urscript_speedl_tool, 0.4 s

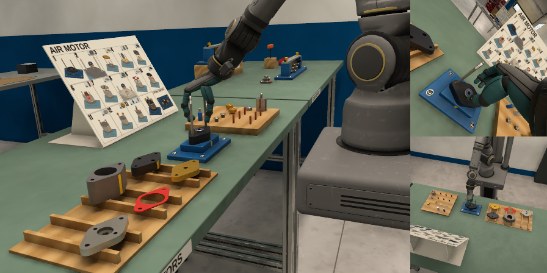R -28 227 904, -3 100 -3, -91 -2 41, 28, tips 12 18 105, 18 59 105, 3 59 105. Base. Camera 306, -2 29 96, 100 5 0

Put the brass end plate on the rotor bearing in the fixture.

speedl(in_tool([0.009, 0.004, -0.228, 0.00, 0.00, 0.00]), a=5)
rq_move(165)
set_thumb([0.000, 0.000, 0.000])
set_index([0.000, 0.000, 0.000])
set_middle([0.002, 0.003, 0.000])
set_base([0.000, 0.000, 0.000])
